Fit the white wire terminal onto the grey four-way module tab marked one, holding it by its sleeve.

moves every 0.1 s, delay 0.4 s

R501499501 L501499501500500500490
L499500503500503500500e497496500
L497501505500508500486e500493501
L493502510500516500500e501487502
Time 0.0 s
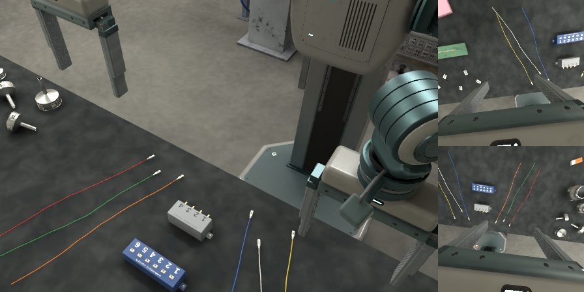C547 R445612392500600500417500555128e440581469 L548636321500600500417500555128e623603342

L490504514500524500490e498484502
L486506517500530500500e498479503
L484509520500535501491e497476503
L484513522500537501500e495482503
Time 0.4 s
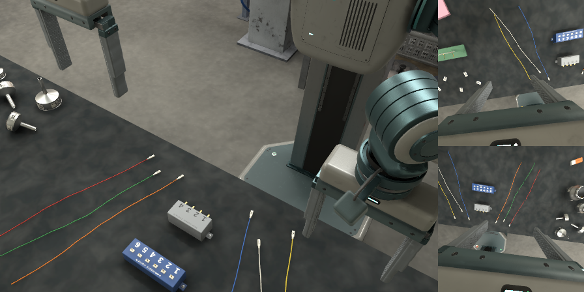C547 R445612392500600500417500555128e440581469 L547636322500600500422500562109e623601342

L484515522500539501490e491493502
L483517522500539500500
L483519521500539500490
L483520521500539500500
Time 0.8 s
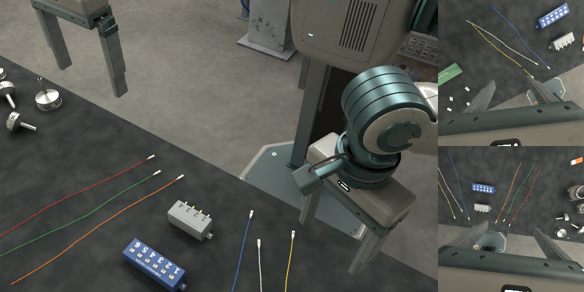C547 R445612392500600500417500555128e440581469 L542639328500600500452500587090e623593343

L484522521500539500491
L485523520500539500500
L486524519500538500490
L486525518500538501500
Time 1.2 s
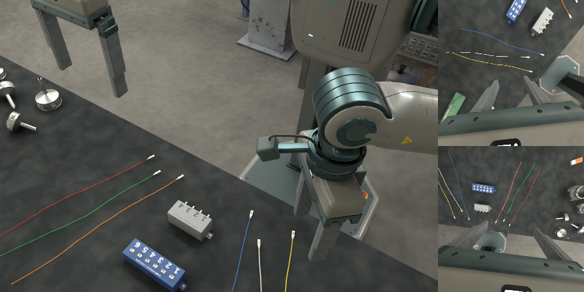C547 R445612392500600500417500555128e440581469 L536646336500600500497500600070e619595343

L487526517500539501490e486514501
L488527516500539500500
L488527516500539500491
L489528515500539500500
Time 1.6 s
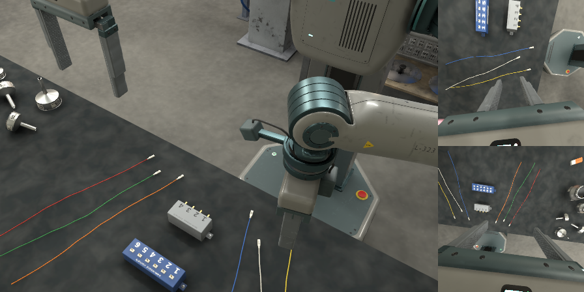C547 R445612392500600500417500555128e440581469 L530655342500600500542500591051e614601343

L490528513500539501490
L492528511500539500500
L494528509500539500500
L495527508500536500500
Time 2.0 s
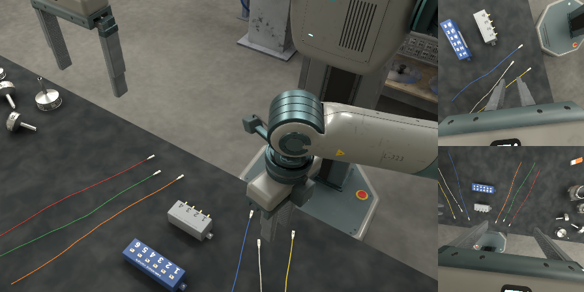C547 R445612392500600500417500555128e440581469 L526664347500600500579500561032e610606343

L497524505500532501500e497513501
L498521504500524501500
L499519502500516501500
L500517502500508500500
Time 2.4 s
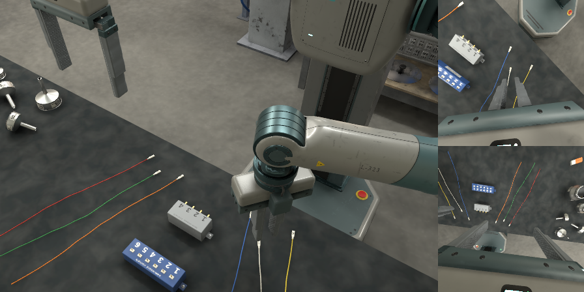C547 R445612392500600500417500555128e440581469 L523675351500600500598500519022e607612344

L501515501
L501512501
L501508500
L501505500
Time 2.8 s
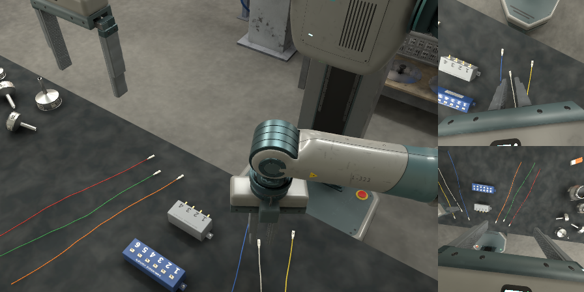C547 R445612392500600500417500555128e440581469 L522682351500600500600500495022e607616344

hold
L501501501
hold
hold
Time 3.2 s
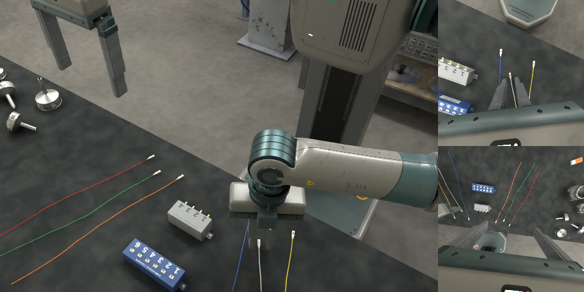C547 R445612392500600500417500555128e440581469 L522686351500600500600500495022e607618344

hold
hold
hold
L502498501
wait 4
L501500501
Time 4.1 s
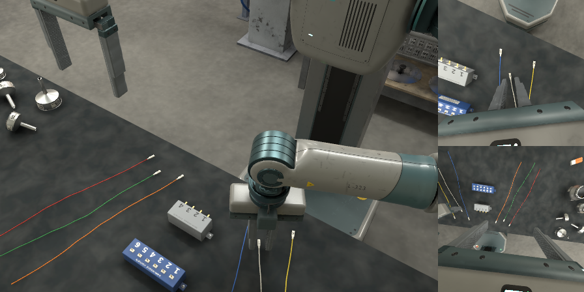C547 R445612392500600500417500555128e440581469 L522686352500600500600500495022e607618344

L501502501
L501505501
L500506500500501500500
L500506500
L500505500
L501505501
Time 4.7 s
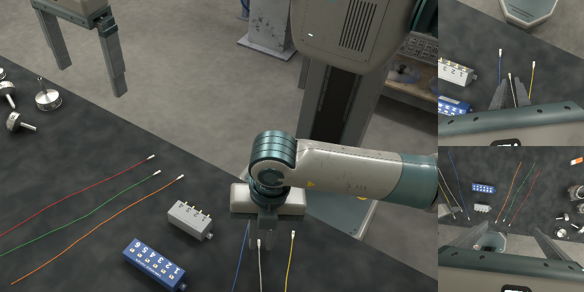C547 R445612392500600500417500555128e440581469 L522687352500600500600500495022e607619344

L501503501
L501502501
L501502500
L501502500
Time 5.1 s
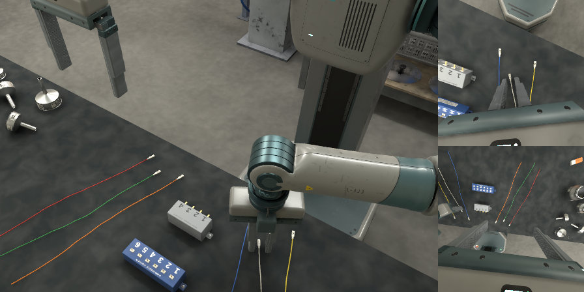C547 R445612392500600500417500555128e440581469 L522689352500600500600500494022e607620345

L501502500
L501502501
L501502501
L501502501
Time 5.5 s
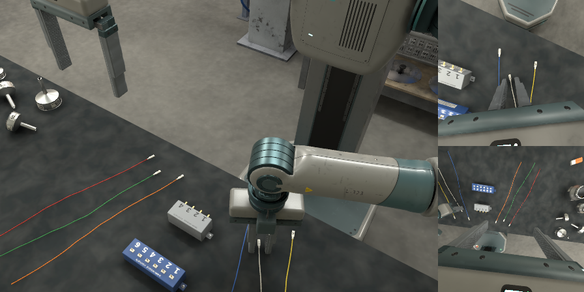C547 R445612392500600500417500555128e440581469 L522690352500600500600500494022e607621345

L501503501
L501499501
hold
hold
hold
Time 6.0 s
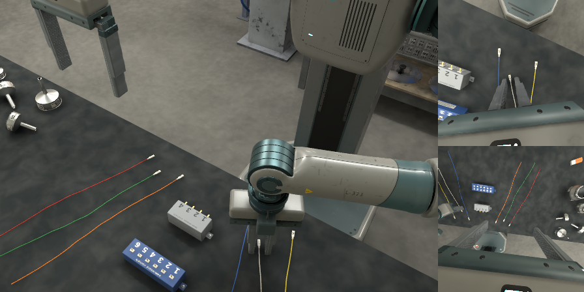C547 R445612393500600500417500555128e440581469 L522691352500600500600500494022e607621345

hold
hold
L501499500500500500486
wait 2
L501499501
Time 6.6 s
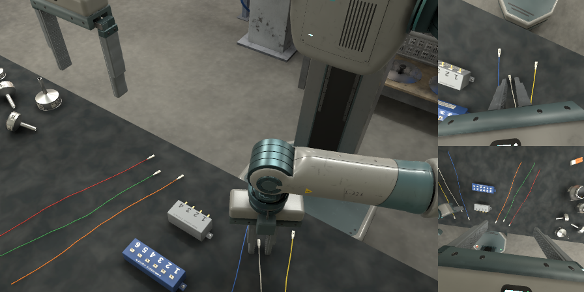C547 R445612392500600500417500555128e440581469 L522691352500600500600500494022e607621345

L501499501500500500494
hold
hold
hold
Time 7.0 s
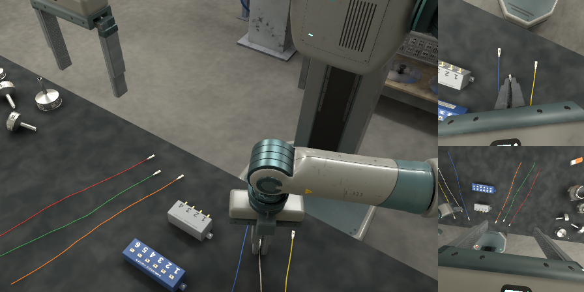C547 R445612392500600500417500555128e440581469 L522691352500600500600500494006e607621345

L500496501500497501500
L500493501500494501500
L499490502500487500500
L499489504500480500500
L497488506500473500500
L495488508500468500500
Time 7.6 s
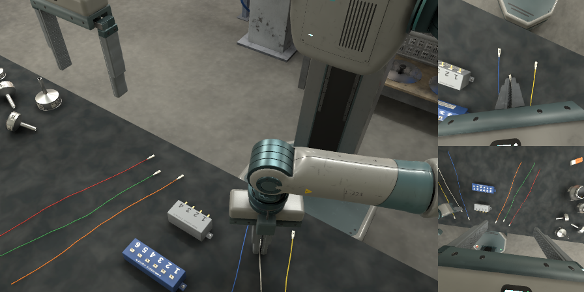C547 R445612392500600500417500555128e440581469 L522690352500600500600500496004e607621345

L493488511500465500500
L492490513500464500500
L491491514500464500500e485498504
L490492515500464500500e486497504
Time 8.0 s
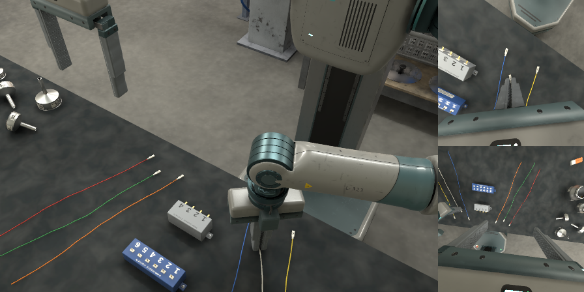C547 R445612392500600500417500555128e440581469 L521687353500600500598500521004e606620345

L489493517500464500500e483497505
L488495518500464500500
L487496518500464500500
L486497518500464500500
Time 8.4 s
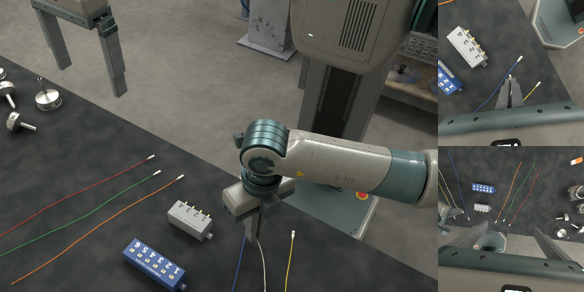C547 R445612392500600500417500555128e440581469 L518684357500600500580500560004e602619346

L487498518500464500500
L487499518500464500500
L487499518500464500500
L487500517500464501500e484503507
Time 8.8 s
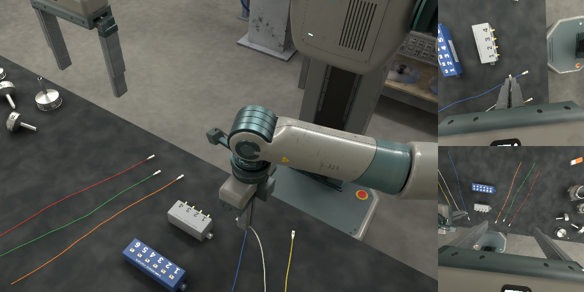C547 R445612392500600500417500555128e440581469 L513682363500600500547500588004e596619348

L487500516500464501500e485503507
L488501514500464501500e485503507
L489501513500464500500e484505508
L491503511500464500500e487505507
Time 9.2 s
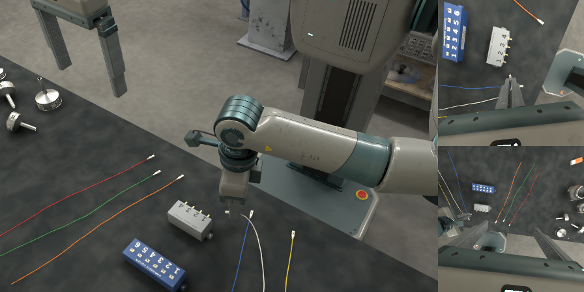C547 R445612392500600500417500555128e440581469 L508682369500600500506500600004e590620350

L492503510500464500500
L493503507500464501500
L495503505500467501500
L497502503500472501500
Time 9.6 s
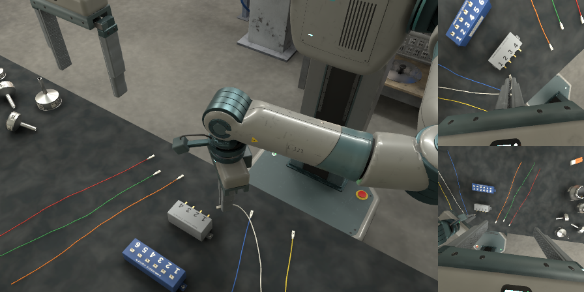C547 R445612392500600500417500555128e440581469 L504683374500600500463500593004e585621353

L499502501500479500500
L499501500500485500500
L499500498500491500500
L498499496
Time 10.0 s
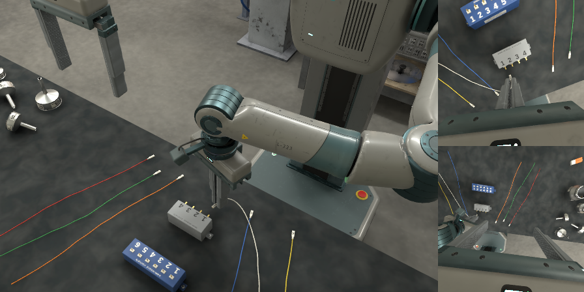C547 R445612393500600500417500555128e440581469 L501684376500600500428500570004e583623354

L498499496
L499499496
L499499497
hold
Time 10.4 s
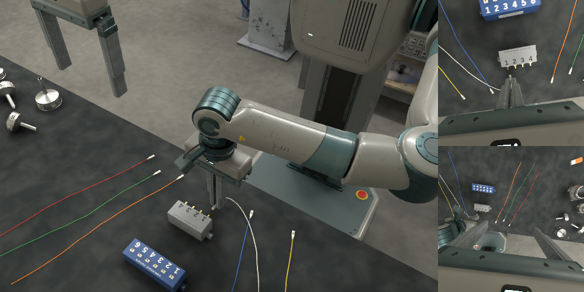C547 R445612393500600500417500555128e440581469 L500685376500600500417500556004e582624355

hold
hold
L501499500
hold
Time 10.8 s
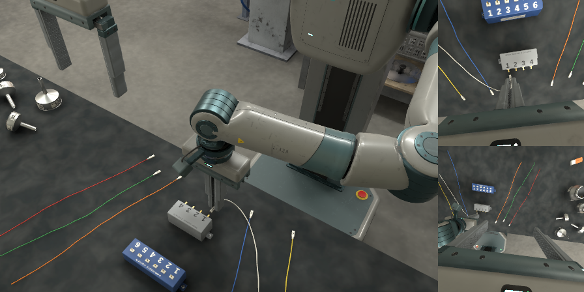C547 R445612392500600500417500555128e440581469 L499685374500600500417500556004e582624355

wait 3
L501499500
L501498499
L500498498
L500499497
L499499496
L499499496
L498499496
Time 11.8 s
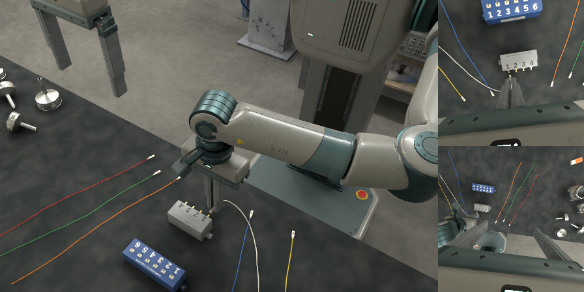C547 R445612392500600500417500555128e440581469 L499685374500600500417500556004e582623355

L498499496
L497499495
L497499494
L496499493
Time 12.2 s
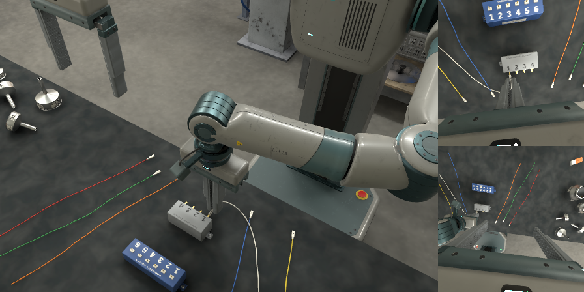C547 R445612392500600500417500555128e440581469 L499685373500600500417500556004e581623355

L496499493
L495499492
L495499491
L496499493
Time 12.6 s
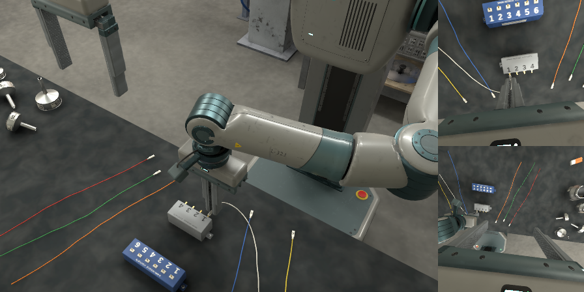C547 R445612393500600500417500555128e440581469 L498684372501600501417501556004e581623355

hold
hold
hold
L499499498
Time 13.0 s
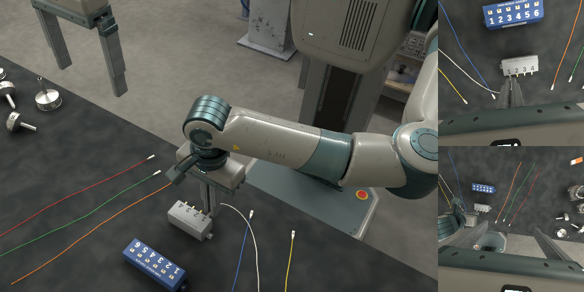C547 R445612393500600500417500555128e440581469 L498684371502600501417501556004e580623356

L501499501
L502499502
hold
hold
hold
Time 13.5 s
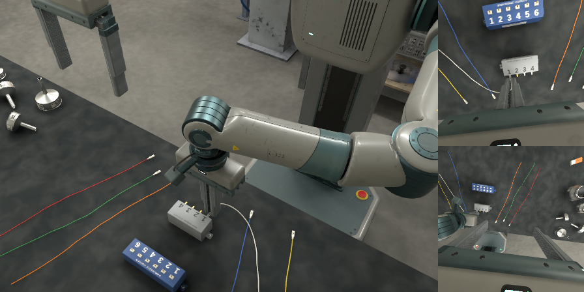C547 R445612393500600500417500555128e440581469 L498684371502600501417501556004e580623356

hold
hold
hold
hold
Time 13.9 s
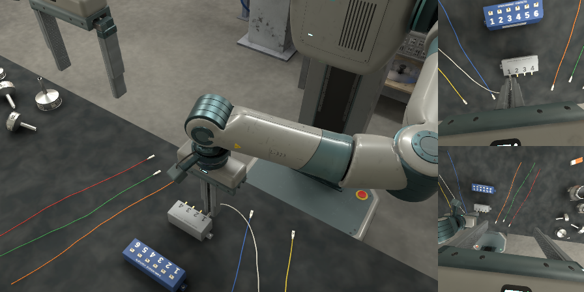C547 R444612392500600500417500555128e440581469 L498685371500600499417500556004e581623355

L501499502501500500510
L501499502501500500508
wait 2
L502498500
L502495500
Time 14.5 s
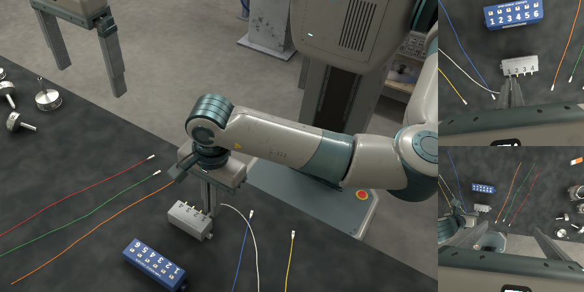C547 R445612392500600500417500555128e440581469 L498685371500600500417500556015e581623355

L502490500
L502481501e499487499
L502473502500500500517
L504464504
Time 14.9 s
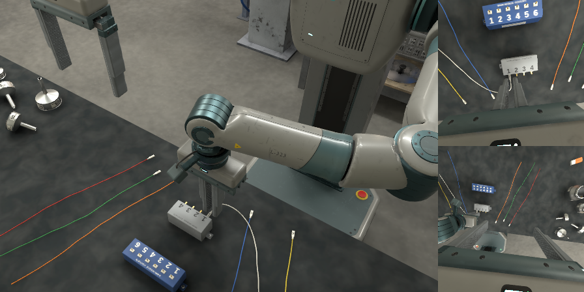C547 R445612392500600500417500555128e440581469 L498684371500600500417500556012e581623355

L505459506500500500523
L506458508
L507460509
Re501502497 L507468509e500475500
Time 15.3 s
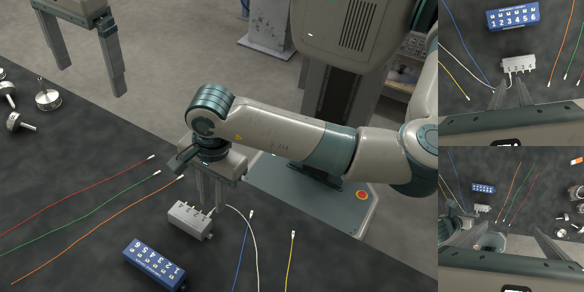C547 R445612392500600500417500555128e440581469 L498676372500600500417500556029e581618355

L506476507e503472499
L504486504
hold
hold
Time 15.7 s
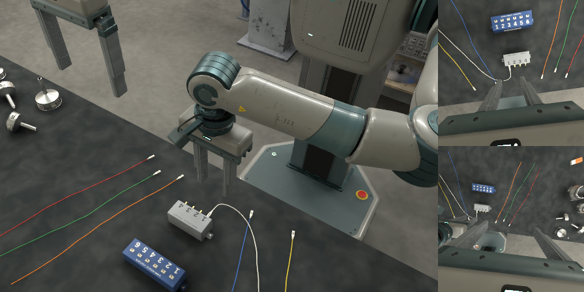C547 R445612392500600500417500555128e440581469 L500663375500600500417500556050e581610354

hold
hold
hold
hold
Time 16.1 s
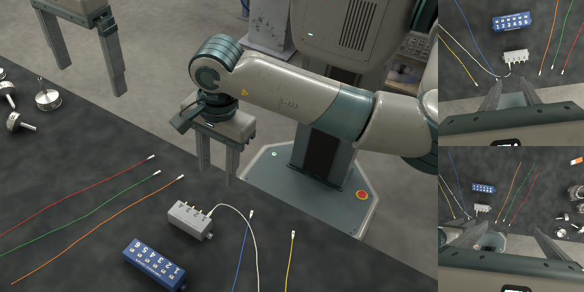C547 R445612393500600500417500555128e440581469 L500659376500600500417500556050e582605354

hold
hold
hold
hold
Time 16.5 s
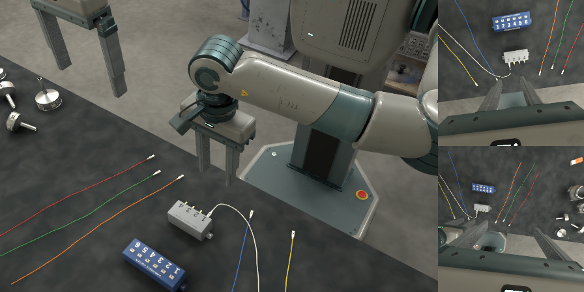C547 R445612393500600500417500555128e440581469 L500659376500600500417500556050e582605354

hold
hold
hold
hold
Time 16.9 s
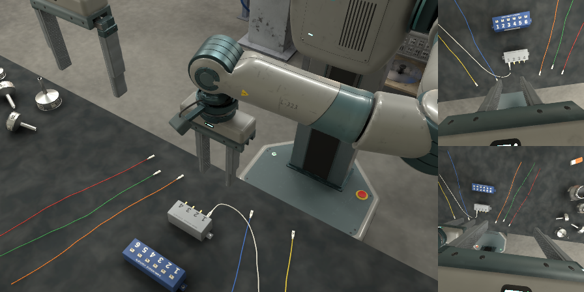C547 R445612392500600500417500555128e440581469 L500660376500600500417500556050e582605354

done
